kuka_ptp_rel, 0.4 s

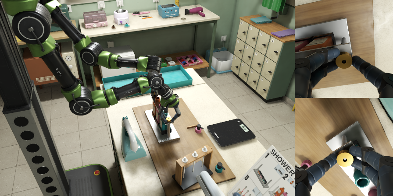R joints 1 9 94 -18 -68 -151, 584 -265 167, 0 1 -100, -88 48 0, 18, tips 0 -18 146, 12 17 147, -12 18 147. L joints -33 32 61 -39 -103 -78, 583 -24 168, 0 0 -100, 28 96 0, 18, tips 0 20 145, 12 -15 147, -12 -15 146. Torso joints 833. Base. Camera 236 -1160 1006, 21 78 -59, 96 -28 -3

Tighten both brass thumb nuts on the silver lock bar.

R: PTP_REL {A1 -3.07, A2 6.20, A3 -8.36, A4 -14.86, A5 -20.88, A6 36.19}
R: GRIP(1.7)
R: SET_thumb({thumb_x 0.0, thumb_y 4.8, thumb_z -1.3})
R: SET_index({index_x 0.0, index_y -4.1, index_z -1.3})
R: SET_middle({middle_x 0.0, middle_y -3.6, middle_z -0.6})
L: PTP_REL {A1 0.10, A2 -6.07, A3 9.65, A4 1.19, A5 14.33, A6 -22.81}
L: GRIP(2.2)
L: SET_thumb({thumb_x 0.0, thumb_y 1.2, thumb_z 1.2})
L: SET_index({index_x 0.0, index_y 1.0, index_z 0.0})
L: SET_middle({middle_x 0.0, middle_y -1.1, middle_z 0.9})
